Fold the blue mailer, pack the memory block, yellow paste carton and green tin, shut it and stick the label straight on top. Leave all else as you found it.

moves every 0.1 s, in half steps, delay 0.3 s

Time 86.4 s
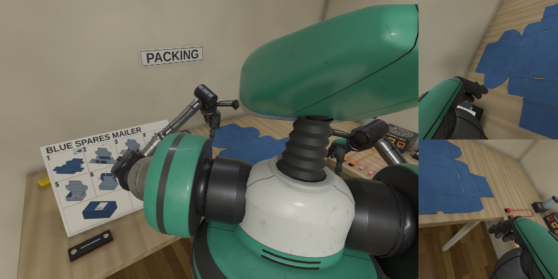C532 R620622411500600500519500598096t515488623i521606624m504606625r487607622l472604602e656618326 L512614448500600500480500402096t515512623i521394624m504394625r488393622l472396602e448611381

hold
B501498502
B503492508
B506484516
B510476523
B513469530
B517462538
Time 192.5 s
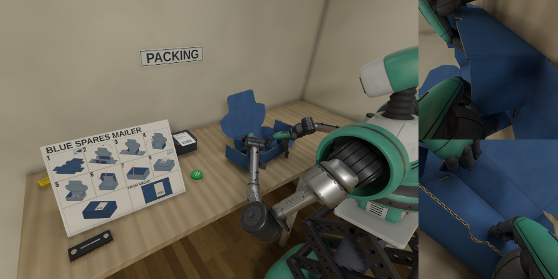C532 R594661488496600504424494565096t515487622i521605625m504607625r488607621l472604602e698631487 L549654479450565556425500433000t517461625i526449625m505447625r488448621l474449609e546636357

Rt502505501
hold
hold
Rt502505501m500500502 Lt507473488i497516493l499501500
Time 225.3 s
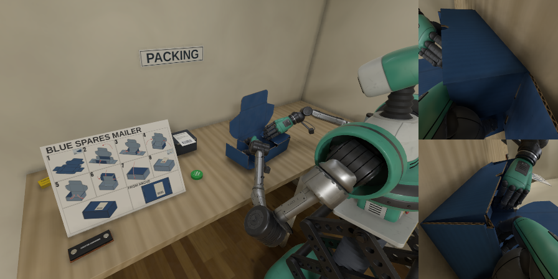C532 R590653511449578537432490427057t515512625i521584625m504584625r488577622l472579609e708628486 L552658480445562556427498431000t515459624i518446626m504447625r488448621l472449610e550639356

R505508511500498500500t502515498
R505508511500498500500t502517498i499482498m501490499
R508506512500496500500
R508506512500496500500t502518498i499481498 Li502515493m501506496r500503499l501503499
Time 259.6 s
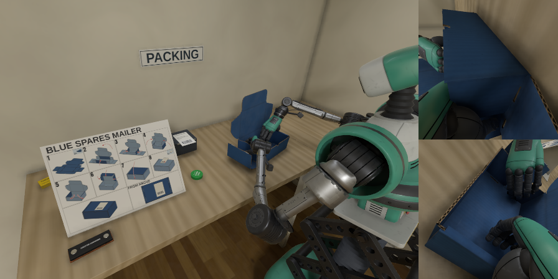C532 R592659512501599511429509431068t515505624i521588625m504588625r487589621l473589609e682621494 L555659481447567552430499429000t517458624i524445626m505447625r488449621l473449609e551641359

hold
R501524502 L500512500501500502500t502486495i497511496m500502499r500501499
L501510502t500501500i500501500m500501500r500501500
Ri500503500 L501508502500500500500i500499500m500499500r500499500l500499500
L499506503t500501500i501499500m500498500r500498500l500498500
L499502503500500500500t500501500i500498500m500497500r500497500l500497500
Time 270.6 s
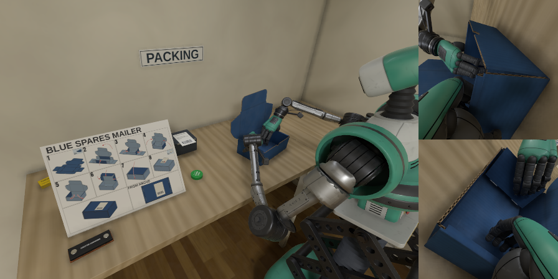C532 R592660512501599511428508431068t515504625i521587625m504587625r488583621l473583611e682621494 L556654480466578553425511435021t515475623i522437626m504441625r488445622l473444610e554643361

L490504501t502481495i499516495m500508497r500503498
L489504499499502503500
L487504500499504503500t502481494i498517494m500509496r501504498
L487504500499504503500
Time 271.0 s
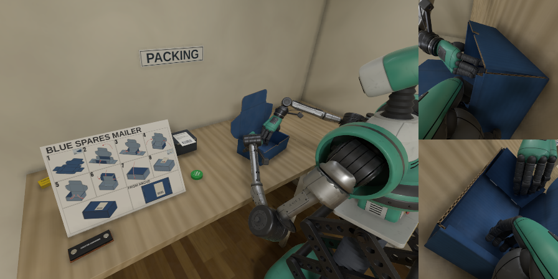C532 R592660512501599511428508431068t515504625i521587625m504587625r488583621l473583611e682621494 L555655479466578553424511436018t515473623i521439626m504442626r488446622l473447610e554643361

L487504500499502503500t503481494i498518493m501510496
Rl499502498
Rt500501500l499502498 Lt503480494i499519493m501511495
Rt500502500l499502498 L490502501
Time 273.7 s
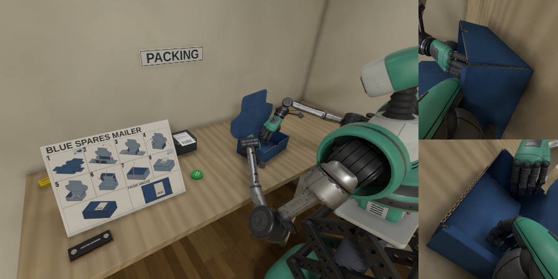C532 R592660512500599511428508431067t514505624i520588625m504587625r488583621l472585609e682622494 L553658479465577554422509438004t512466622i522448625m503448625r487447621l471447609e553642360

hold
hold
L488542502t504489497i500508497m501505498
L488544502t504492498i500507497r500501499
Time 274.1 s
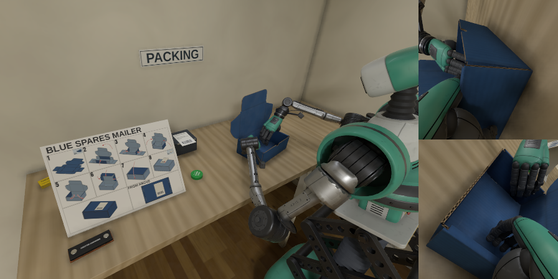C532 R592660512500599511428508431067t514505624i519588625m504587625r488583621l472585609e682622494 L554659479466578553422509438004t512467622i521448625m504448625r487447621l472447610e553642360

R499528504 Lt504493499i500506498m500504499l501501500
L490546501t504495499r500501500
Li499505498m500503498
Lt503495499
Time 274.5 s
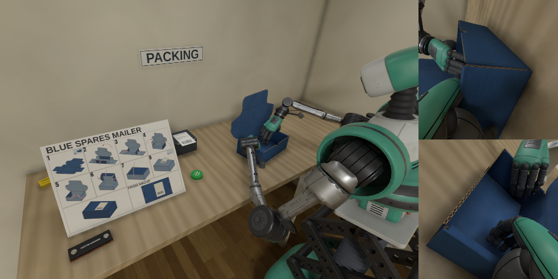C532 R592660512500599511428508431067t514505624i519588625m504587625r488583621l472585609e682622494 L554659479466578553422509438005t512468622i521448625m504448625r487448621l472447609e553642360

Lt503496499
Li500504499
Lm500503499
hold
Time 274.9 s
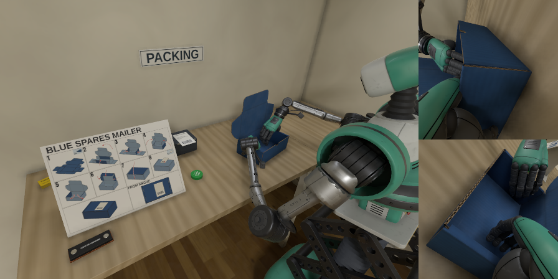C532 R592660512500599511428507431068t515505624i520588625m504587625r488583621l472585609e682622494 L554660479467579552422509437006t513469623i521448625m504448625r487448622l472447610e553642361

R499524503 L489540504t503493499i500505498r500502499
R499510503503500495500 L490536503500498506500t503485495i499510495m501506497l501502499
R499492503501500497500 L490530503499494509500t504477492i499514494m501508496r501503499
R499468503499500498500 L492524502499492511500
R499442503500500500500t500501500i501499500r500505500l500505500 L496516501499492511500t504476491i498516494m501510496r501503499
R503422501m500501500l501503501 L499512503499490509500
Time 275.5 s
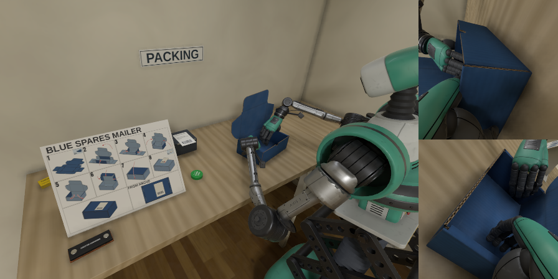C532 R592659512500599511428508431068t515505624i519588625m504587625r488583621l472585609e682622494 L554660479466579551423508437005t513468623i521449625m504448625r487448621l472448609e553642361

R508414500 L498506501496490508500
R529424497l500501500 L491502492497494505500i497514493
R555444494 L483500484499498504500
R581464490 L470500471499502503500
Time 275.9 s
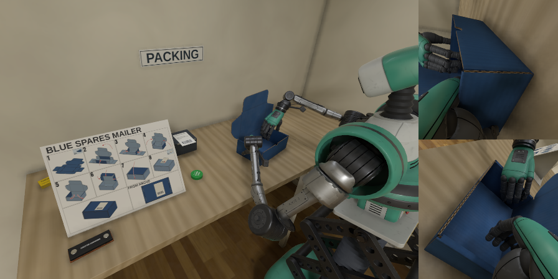C532 R593649512500599510428507431067t515506624i521588625m504587625r487587622l472590609e683618496 L554660479459578547427502432004t514468623i523450625m505450625r488449621l473449609e554643362

R591480489 L461500462499508503500
R562494491 L454500458500510500500
L451500457500510500500
L451504457500510500500e486478456
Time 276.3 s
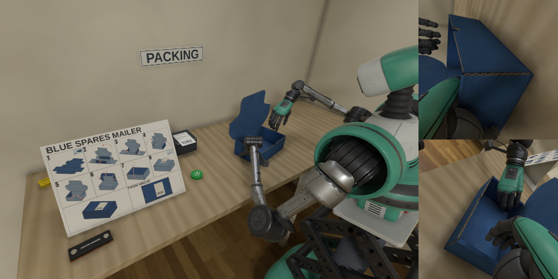C532 R604635511500599511428508431067t515506624i521588625m504588625r487588621l472590609e691615498 L550660476456578544428499430004t514469623i522450625m505450625r488450621l473449609e553642360

L451504457500510500500
L453502456500508500500
Rt500499500 L453500456500508500500
L453500456500510500500t503474490i498514494r499500500
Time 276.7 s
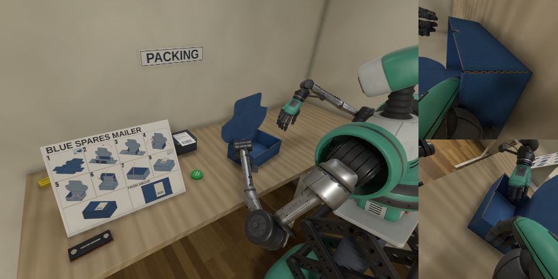C532 R611634510500599511428508431067t515506624i521588625m504588625r488588621l472590609e699614497 L540659467459578547423498436004t515469623i522450625m505450625r488450621l473449609e549637350

L456502459500510500500
L473502475
L491502492t502474490i496513495r501501500
Li495512495r501502499
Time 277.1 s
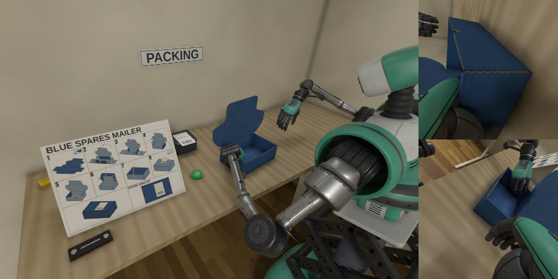C532 R612634510501599510428508431068t515506624i521588625m504588625r488588621l472590609e699614497 L530659457462578550419499441004t515469623i522450625m505450625r488450621l473449609e546631341

hold
hold
L500500500
L501498497t502474490i498514494
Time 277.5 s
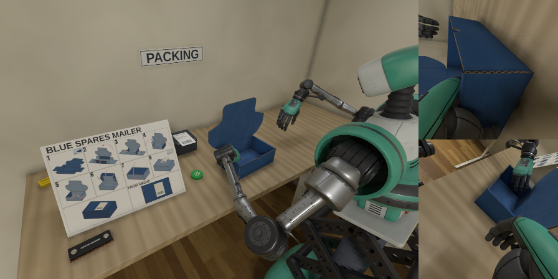C532 R612634510501599510428508431068t515505624i521588625m504588625r488588621l472590609e699614497 L526659454463578551418499443004t516469623i524450626m505450625r488450621l473449609e546630339

L503498497
L503498497
hold
hold
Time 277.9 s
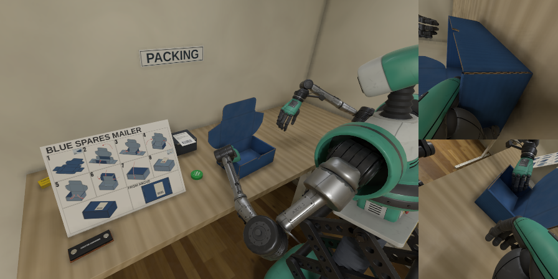C532 R611635510501599510428508431068t515505624i521588625m504588625r488588621l472590609e699614497 L526659454463578551418499443004t515469623i521450626m505450625r488450621l473449609e546630339

Lt502479493i499511495m499507496r500501500
Lt500492498i499504499m500503499r500501500
Lt500501500i500499500m501500500r500499500
Lt500501500m501499500l500498500
Lt500501500i500497501m500498500r500497500l500497500
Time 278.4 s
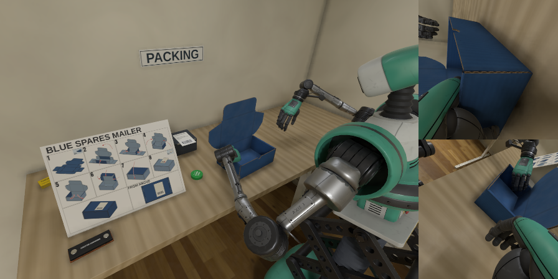C532 R611635510501599510428508431068t515505624i521588625m504588625r488588621l472590609e699614497 L527659454463578551418499443004t514469623i522450626m505450625r488450621l473449609e546629339

Lt500501500i500492502m500497500r500497500l500496500
Lt500503499i500491500m500493500r500493500l499494500
Lt501509500i500483500m500487500r500489500l500489500
Lt501512500i500482499m499482500r500485501l499485501
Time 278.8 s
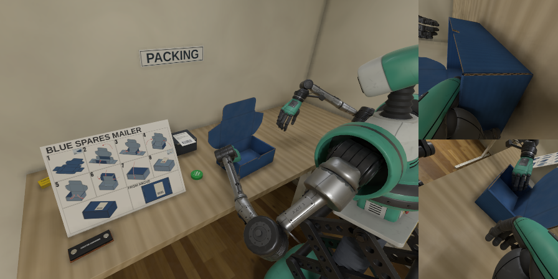C532 R611635510501599510428508431068t515505624i521588625m504588625r488588621l472590609e699614497 L527659454463578551418499443008t514473624i521450625m505449626r488449621l473448609e546629339

Lt501514501i500481499m499480500r500483501l499482501
Lt500508500i500488499l499484500
Lt500503500r500489500l500489500
Lt500498500m500497500
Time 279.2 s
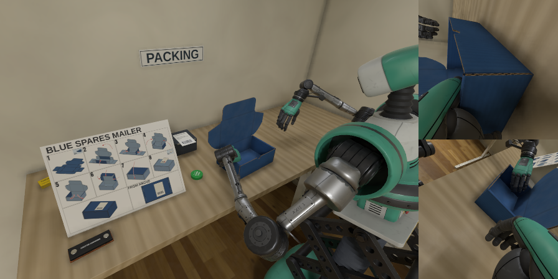C532 R611635510501599510428508431068t515505624i521588625m504588625r488588621l472590609e699614497 L527659454463578551418499443029t515480624i521434626m505437626r488438621l473437609e546629339

Lt500497500
hold
hold
hold
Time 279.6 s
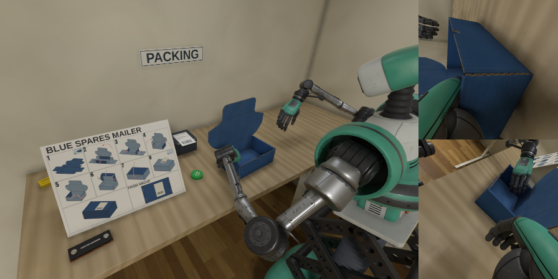C532 R611635510501599510428508431068t515505624i521588625m504588625r488588621l472590609e699614497 L527659454463578551418499443049t515487624i521422625m505423625r488423622l472420609e546629339

L500496500
L500492500
L500488500
L500488500
L499490498
hold
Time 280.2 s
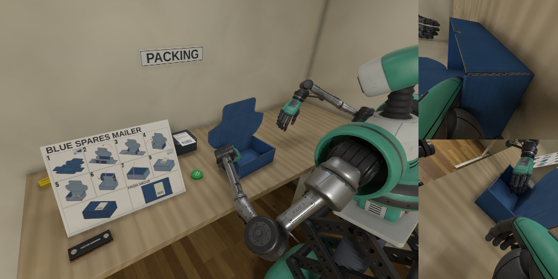C532 R611635510501599510428508431068t515505624i521588625m504588625r488588621l472590609e699614497 L527659454463578551418499443047t515484624i521422625m505422626r488422622l472420610e545629339

hold
hold
R551484490495508512500 L505456494t500505500i500495500m499495500r500495500l500495500
R599470482490518522500e639474463 L507418489t500510500i500489500m499489500r500489500l501492500
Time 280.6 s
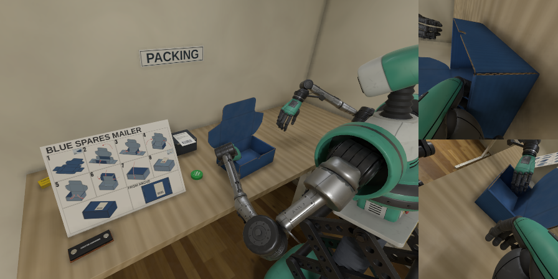C532 R611635510501599510428508431068t515505624i521588625m504588625r488588621l472590609e699614497 L527657454463578551418499443047t515484624i521422625m505422626r488422622l472420610e545629338

R602466483490518522500e641456456 L509420482497498499500t500512500i500488500m500488500r500488500l501492499
R577474485493512517500e608450458 L506450477496494495500
R561482487492510515500 L497466476498492492500l500496499
R555484487493510513500e595392454 L492472475498492492500
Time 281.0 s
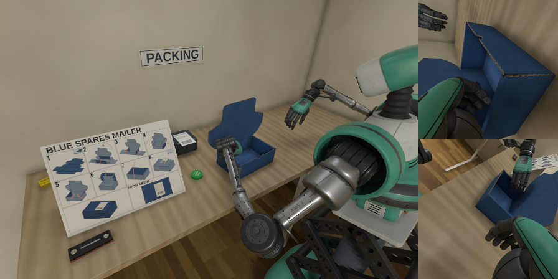C532 R624631508491599506423497437068t515505624i521588625m504588625r488588621l472590609e713612493 L527646452463578551418499443060t515490624i521415625m504415626r488414622l472413610e543626338

R548484487495506510500e576334460 L495478476498492492500
R536486489496504508500e539322463 L496488474498492492500
R532488496495508506500e517364461 L494494475498492492500
R530492497495508506500e512416463 L492496475497492490500
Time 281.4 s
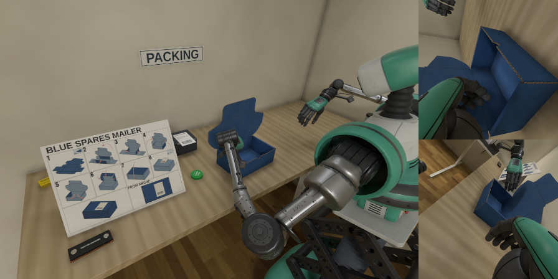C532 R636627505481598502419485443068t515505624i521588625m504588625r488588621l472590609e735596484 L527639447465581547421502438072t515497624i521410625m504410626r488409622l473410609e542621334

R532490496496506508500 L493496477497492490500
R534488494496506508500 L495494476496490493500
R534490494496506508500 L496496474496490493500
R528492496497504505500 L491494465496488489500
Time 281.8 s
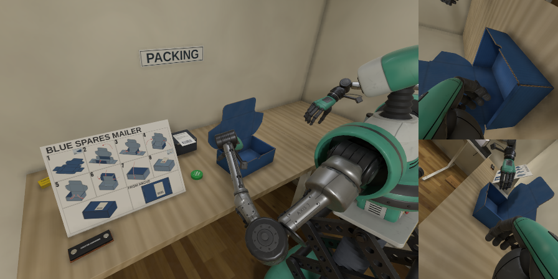C532 R643625504476597501417480448068t515505624i521588625m504588625r488588621l472590609e741567476 L526637441467584544425506434072t515497624i521410625m504410626r488409622l473409609e543620330

R516496497499502503500 L485494438494478479500
L477492413489468472500
L473490399487464466500
L475488397487464466500
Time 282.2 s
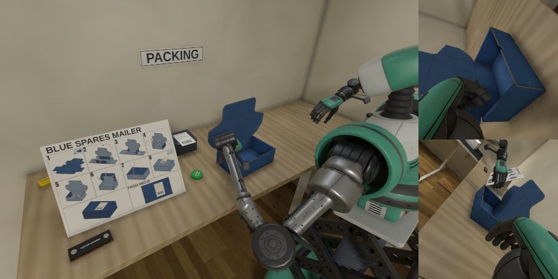C532 R649623503471596500416474451068t515505624i521588625m504588625r488588621l472590609e744561468 L525636434470587539432509427072t515497624i521410625m504410626r488409622l473409609e546620326

L475490397487464466500
L477492411489468470500
L486496448492482481500
hold
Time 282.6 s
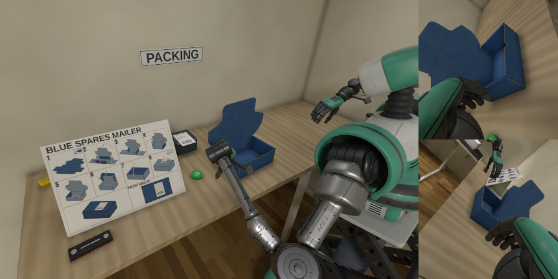C532 R649623502471596499416474451068t515505624i521588625m504588625r488588621l472590609e745560468 L520634412484595526456517412072t515497624i521410625m504410626r488409622l473409609e556624318

hold
hold
hold
hold
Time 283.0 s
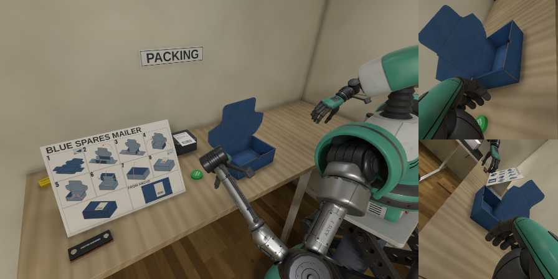C532 R649623502471596499416474451068t515505624i521588625m504588625r488588621l472590609e745560468 L518634403492598521469517407072t515497624i521410625m504410626r488409622l473409609e561626316

R501498497
hold
R502498499
hold
hold
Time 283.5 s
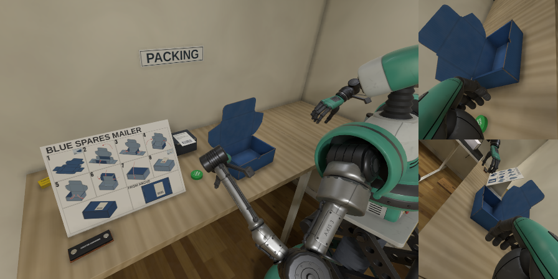C532 R650623502471596499416474451068t515505624i521588625m504588625r488588621l472590609e745560467 L518634403492598520469517407072t515497624i521410625m504410626r488409622l473409609e561626316

hold
B500503500
R500500500 B499511499
B498522497
B498532496
B498540496
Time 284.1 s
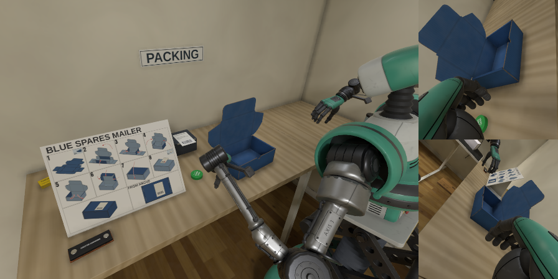C532 R650623502471596499416474451068t515505624i521588625m504588625r488588621l472590609e744560467 L518634403492598520468517407072t515497624i521410625m504410626r488409622l473409609e560626316

B497547496
B497551495
B497554494
B497554494
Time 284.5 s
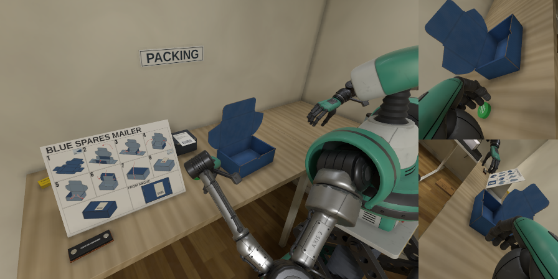C532 R640623492471596500416474452068t515505624i521588625m504588625r488588621l472590609e736560458 L507634394492598520467517407072t515497624i521410625m504410626r488409622l473409609e550626308

B496553494
B497550495
B497544495
B498537496
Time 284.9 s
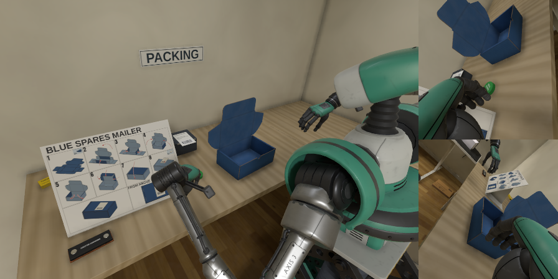C532 R624622477471596500415474454068t515505624i521588625m504588625r488588621l472590609e720560442 L489634381493598521466517408072t515497624i521410625m504410626r488409622l473409609e532626295

B498528497
B499518498
B499508499
hold
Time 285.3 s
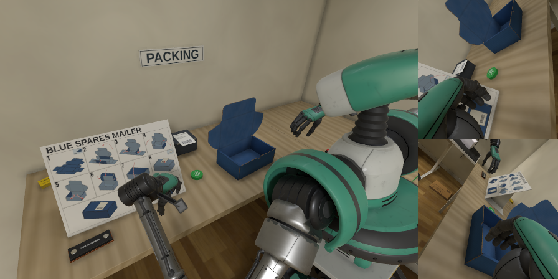C532 R611622465471596501414475455068t515505624i521588625m504588625r488588621l472590609e706560428 L475634371493598521465517408072t515497624i521410625m504410626r488409622l473409609e516626284

hold
hold
hold
hold
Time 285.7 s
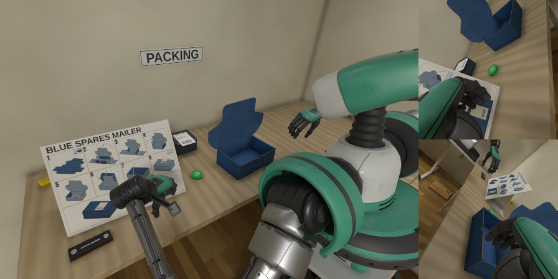C532 R609623463471596501414474455068t515505624i521588625m504588625r488588621l472590609e703560424 L473634370493598521464517408072t515497624i521410625m504410626r488409622l473409609e512626281

hold
hold
L459512488496476499500m500499500l499498499
L416524473493452498500
